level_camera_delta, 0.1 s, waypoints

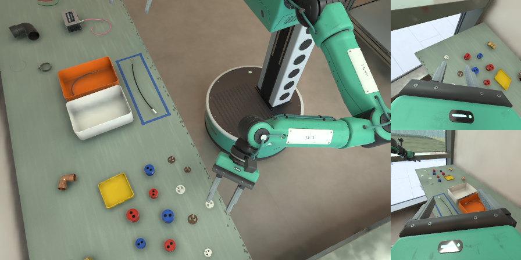R -226 670 894, -16 26 -95, -96 -26 9, 110. L 62 785 246, -41 62 -67, -90 -16 40, 46. Camera 933, 0 86 51, 100 0 0

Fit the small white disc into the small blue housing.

R500500499500500500500 L486548455499476491500
